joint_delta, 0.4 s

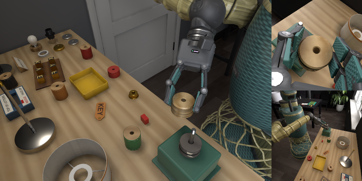R joints 105 12 102 126 71 57 55, 441 326 193, 23 76 -61, 95 -30 -1, 55. Torso joints 404. Camera 495 660 547, 12 -71 -69, -99 -12 -6

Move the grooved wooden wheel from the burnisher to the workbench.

R436557446570410484513490
